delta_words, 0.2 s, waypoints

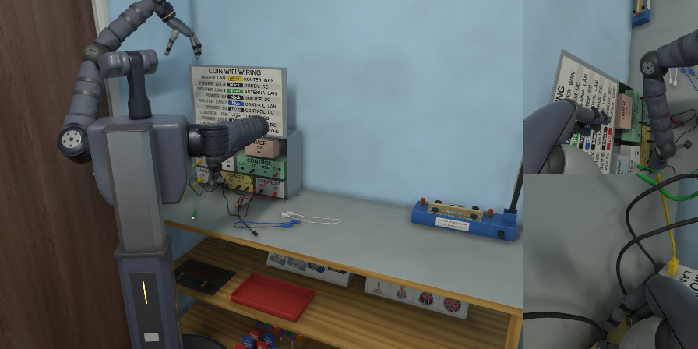R -202 793 1993, 61 64 47, -79 42 45, 0, tips 14 36 125, 18 57 126, 6 45 62, -10 43 56, -22 42 51. L -313 149 1768, -17 97 15, -98 -15 -15, 96, tips 15 12 123, 21 -106 124, 4 -106 125, -13 -107 122, -28 -104 102. Base. Camera 1599, -1 35 94, 100 3 0

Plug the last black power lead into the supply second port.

R away 1 tipaway 0 close 1t503514496i501485494r500500500l501499501 L away 1 tipaway 0t500500500i500500500m500500500 B500500500
